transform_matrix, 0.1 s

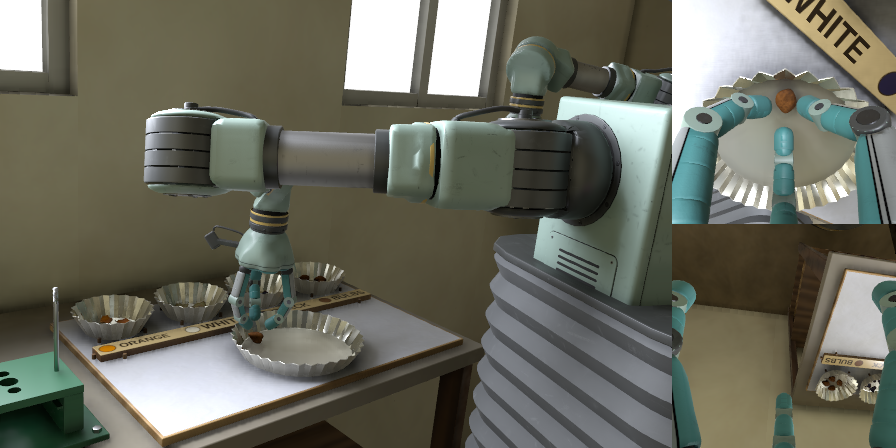R 448 -64 259, 0 0 -100, 0 100 0, 142, tips 0 -82 147, 71 41 147, -71 41 147. L 400 412 58, 2 4 -100, 100 -1 1, 25, tips 0 21 147, 18 -10 146, -17 -10 147. Base. Camera -560 646 468, 91 -33 -24, -32 -94 9
right matrix: -1.000 0.002 -0.003 0.448 0.002 1.000 0.002 -0.064 0.003 0.002 -1.000 0.259; gripper: 0.142; thumb: 0.000 -0.082 0.147; index: 0.071 0.041 0.147; middle: -0.071 0.041 0.147
left matrix: 0.014 1.000 0.015 0.400 0.999 -0.014 0.041 0.412 0.041 0.015 -0.999 0.058; gripper: 0.025; thumb: 0.000 0.021 0.147; index: 0.018 -0.010 0.146; middle: -0.017 -0.010 0.147
base: 0.000 0.000 0.000

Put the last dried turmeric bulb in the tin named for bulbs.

right matrix: -1.000 0.002 -0.004 0.448 0.002 1.000 0.002 -0.064 0.004 0.002 -1.000 0.258
left matrix: 0.013 1.000 0.017 0.400 0.999 -0.014 0.041 0.412 0.041 0.016 -0.999 0.033; gripper: 0.026; middle: -0.018 -0.010 0.147
